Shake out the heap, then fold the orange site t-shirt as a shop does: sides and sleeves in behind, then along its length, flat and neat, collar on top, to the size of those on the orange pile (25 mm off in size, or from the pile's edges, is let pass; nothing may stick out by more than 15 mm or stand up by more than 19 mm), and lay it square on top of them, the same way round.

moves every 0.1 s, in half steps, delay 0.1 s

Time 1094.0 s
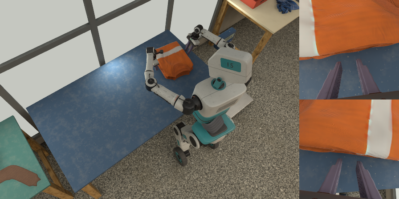C561 R599913612478597489456500590034e669851570 L526913568521597515545504411034e516851484

L478500538508500502500
L481500538509500505494
L485502535509500505500
L486502533510500503496
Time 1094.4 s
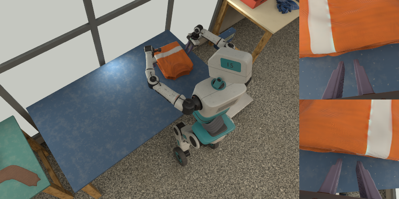C561 R599913612478597489456500590034e669851570 L522913577519596521544510411022e520851489

L487502527508500502500
L490500522505498503500
L495500513
L498500503502500501500
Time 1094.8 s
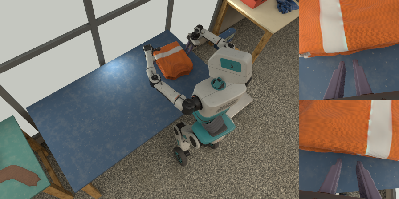C561 R599913612478597489456500590034e669851570 L520913582517595525544515412018e523851491

hold
L500500500
hold
L505500503
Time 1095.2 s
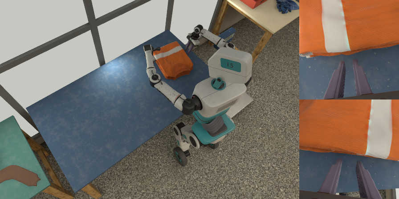C561 R599913612478597489456500590034e669851570 L520913582517595526544516412018e522851491

L507500504
L508500507
L508498507
L509498505
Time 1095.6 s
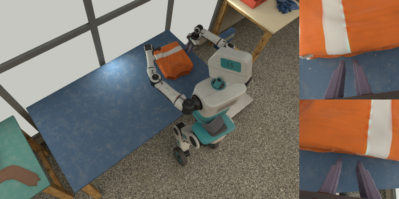C561 R599913612478597489456500590034e669851570 L521913583517595526544516412018e524851492

L507500504499500497500
L509500505
L510500506
L509498505
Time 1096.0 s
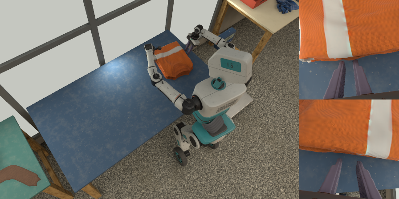C561 R599913612478597489456500590034e669851570 L523913584518595525544515412018e525851494

L507498504
L509498505
L509498505
L509498505
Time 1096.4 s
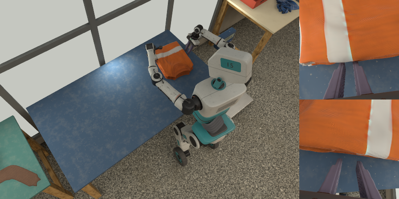C561 R599913612478597489456500590034e669851570 L525913585518595525544515412018e526851494

L509498505
L509498505
L507498504
L505498503
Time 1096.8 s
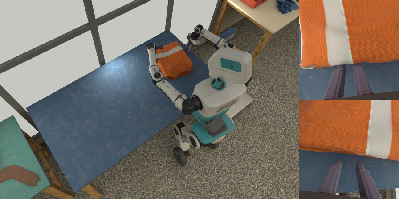C561 R599913612478597489456500590034e669851570 L527912586518595525544515412018e527851495

hold
hold
hold
L498500499
L495500497
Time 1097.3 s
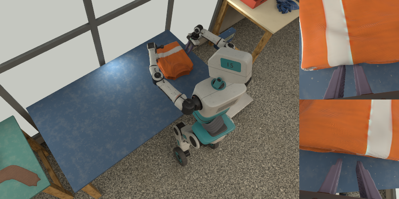C561 R599913612478597489456500590034e669851570 L527912587518595525544515412018e527851495

L493500496
L491500495
L491502495
L491502495
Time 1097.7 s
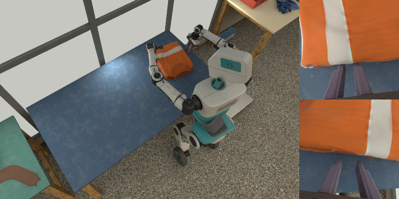C561 R599913612478597489456500590034e669851570 L525912586518595525544515412018e526851495

L491500495502500501500
L491500495
L490500494
L491500495
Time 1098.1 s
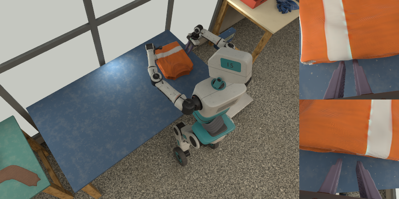C561 R599913612478597489456500590034e669851570 L523912584518595526544516412018e524851493

L491500495
L491502495499500502500
L491502495
L491500495
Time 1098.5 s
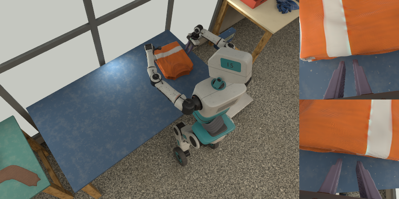C561 R599913612478597489456500590034e669851570 L521912583517595526544516412018e523851492

L491500495
L495500497
hold
hold
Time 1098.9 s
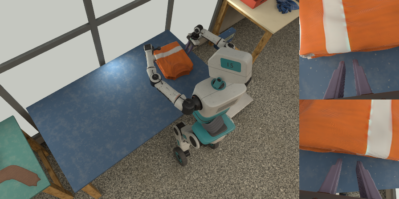C561 R599913612478597489456500590034e669851570 L520912583517595526544516412018e523851492

L504500489497500498500
L508502477495500497500
L511502467492500498500
L514502462490500497500
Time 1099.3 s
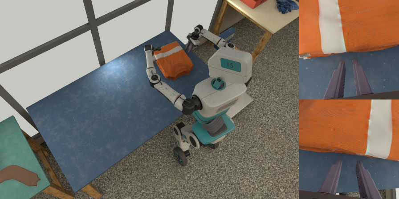C561 R599913612478597489456500590034e669851570 L522913578518596522544512411018e520851489

L517502461489502496500
L520502461489500496500
L524502461490500497500
L523502463492500498500
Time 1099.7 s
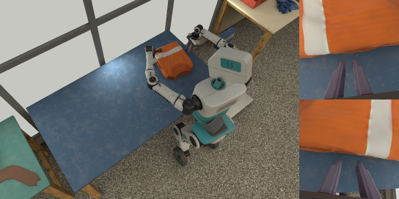C561 R599913612478597489456500590034e669851570 L526913570520597515544504410018e517851485

L522502469492500498500
L520502477
L511502488497500498500
hold
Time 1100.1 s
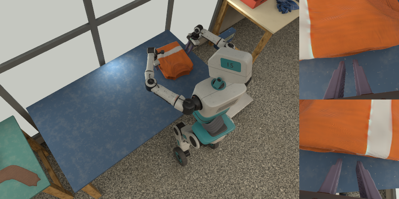C561 R599913612478597489456500590034e669851570 L530913565521597511545501410018e515852482

hold
hold
L503500499
L504500500
L507500504
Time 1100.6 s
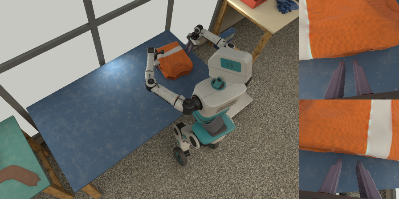C561 R599913612478597489456500590034e669851570 L530913565522597511544500410018e515852482

L509498505
L509498505
L507500504
L507500504
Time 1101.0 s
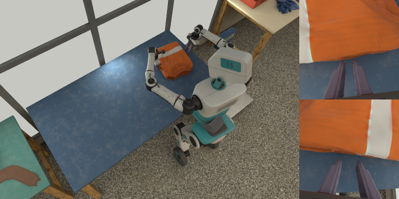C561 R599913612478597489456500590034e669851570 L532913566522597511544500410018e516852483

L509500505
L509498505
L509498505
L509498505
